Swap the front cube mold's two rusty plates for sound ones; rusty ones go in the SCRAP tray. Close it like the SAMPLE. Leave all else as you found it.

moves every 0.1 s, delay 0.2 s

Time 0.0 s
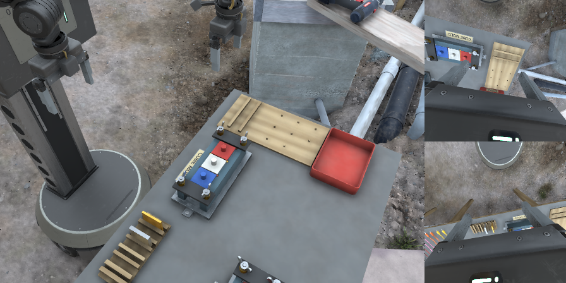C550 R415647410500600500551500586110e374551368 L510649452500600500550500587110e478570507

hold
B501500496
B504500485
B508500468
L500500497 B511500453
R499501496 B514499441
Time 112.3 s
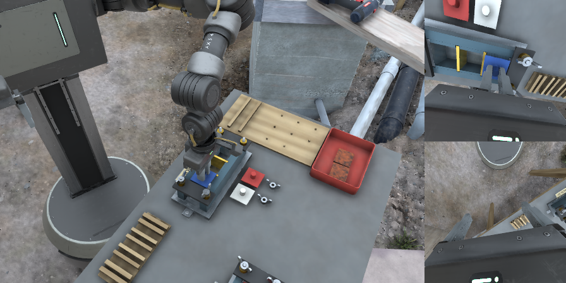C550 R386647379500600500585500553110e330551361 L495699390500600500450500414014e510604443

hold
L500501500500500500520
hold
hold
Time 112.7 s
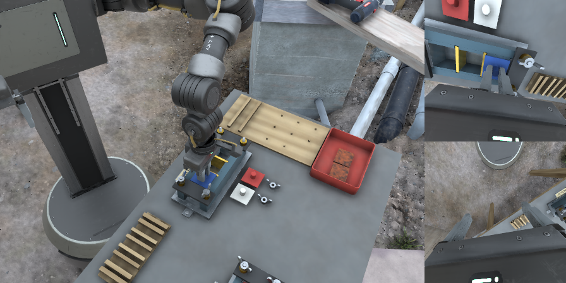C550 R386647379500600500585500553110e330551361 L495700390500600500450500414014e510605443

hold
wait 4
L500495500
L501489500
L508481499
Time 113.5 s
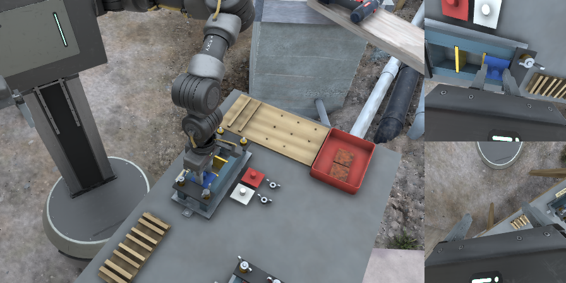C550 R386647379500600500585500553110e330551361 L495701390500600500450500414034e510605443

L516479498
L527490497
L535506496
L541521495
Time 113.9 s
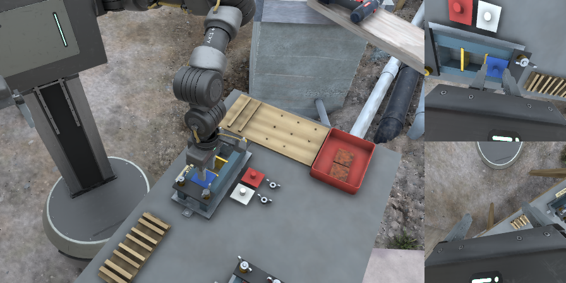C550 R386647379500600500585500553110e330551361 L497694389500600500450500414034e510602444

L541527494
L537529496
L530524496
L520518498499500499500
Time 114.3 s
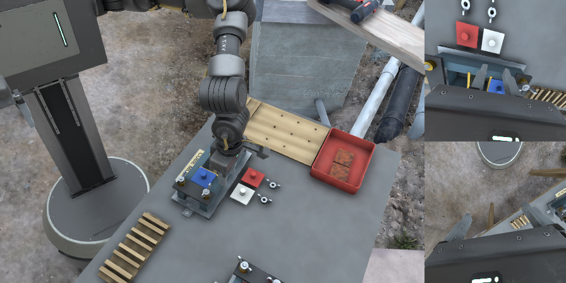C550 R386647379500600500585500553110e330551361 L512700387500600501450500414034e510606443

L512512498
L505507500
hold
hold
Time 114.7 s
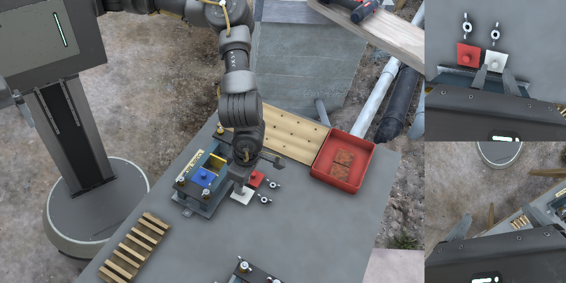C550 R386647379500600500585500553110e330551361 L521708386500600500450500414034e510612441

hold
hold
L501505500
L501512499e498505496
L501516500
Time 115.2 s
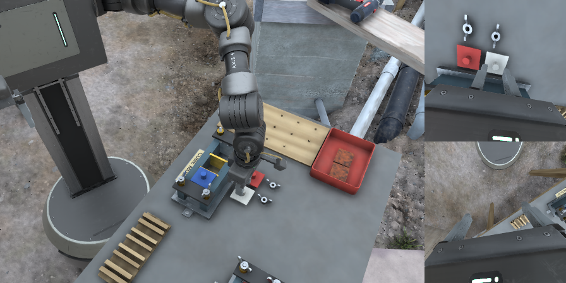C550 R386647379500600500585500553110e330551361 L522709386500600500450500414034e510613441

L500514500
L500509500
hold
hold
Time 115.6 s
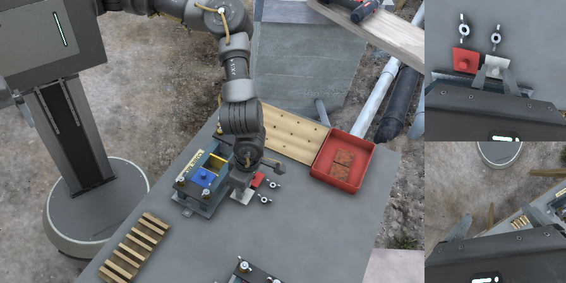C550 R386647379500600500585500553110e330551361 L522713386500600500450500413034e509616440

L500500501500500500466
hold
hold
L500500500
hold
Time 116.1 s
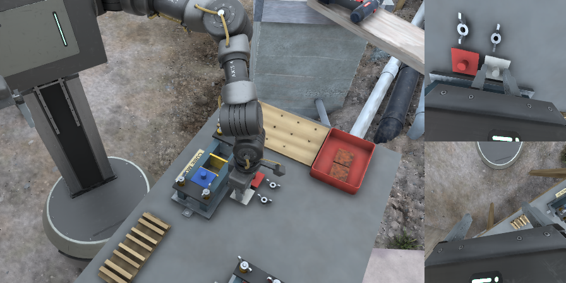C550 R386647379500600500585500553110e330551361 L522715386500600500450500414034e509616440

hold
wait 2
L500493500
L499485500
L498473501
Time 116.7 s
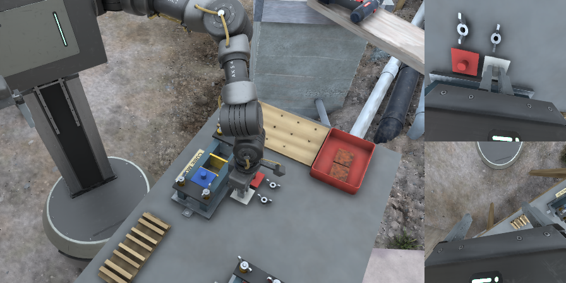C550 R386647379500600500585500553110e330551361 L522715386500600500450500414014e509616440

L497465503
L494459506
L489460509
L478469516
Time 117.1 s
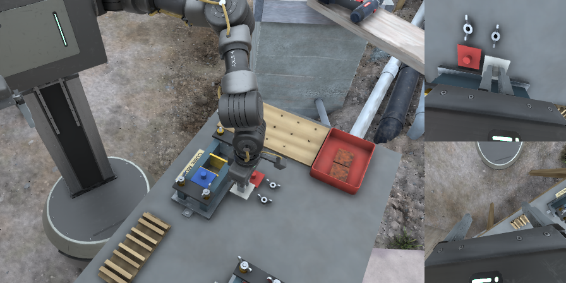C550 R386647379500600500585500553110e330551361 L522708386501600500450500414014e510610442

L469482524e509483523
L463497529e510492523
L463508529e509501518
L471512522e507505512
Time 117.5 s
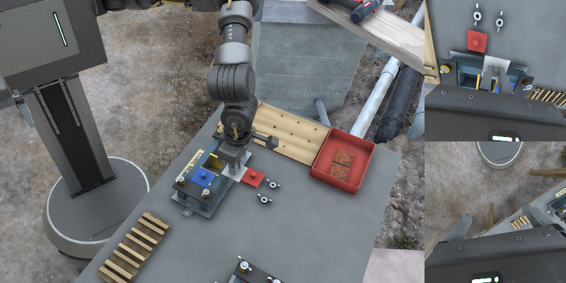C550 R386647379500600500585500553110e330551361 L516694391501600500450500414014e513601450

L482510513
L492506506
hold
hold
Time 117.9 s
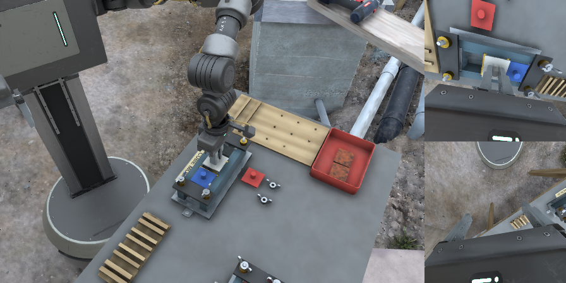C550 R386647379500600500585500553110e330551361 L502696401501600500450500414014e516602455

hold
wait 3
L500501500
L500502500500500501500
L500503500
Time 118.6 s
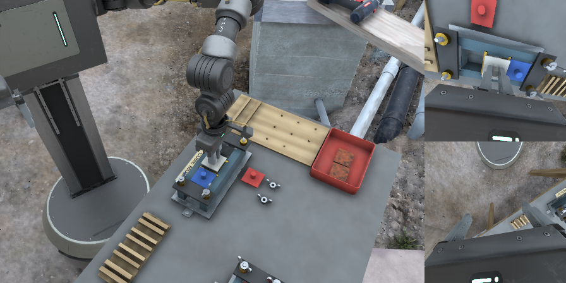C550 R386647379500600500585500553110e330551361 L502697402500600500450500414014e516602455

L500504500
L500504500
L500504500
L500504500
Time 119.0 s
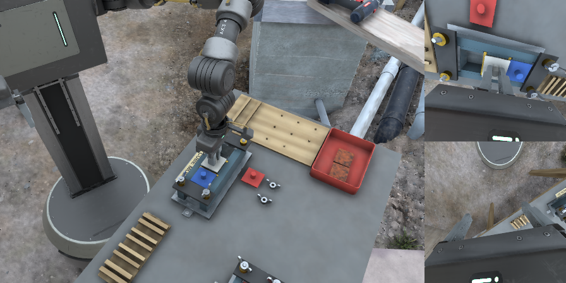C550 R386647379500600500585500553110e330551361 L502699402500600500450500414014e516603455

L500504500
L500503500
hold
L500501501500500500520
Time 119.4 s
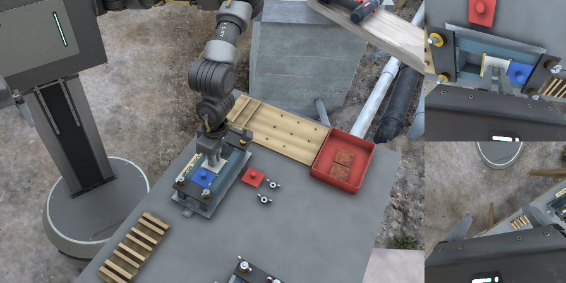C550 R386647379500600500585500553110e330551361 L502700402500600500450500414014e516604455

hold
hold
L500500500
hold
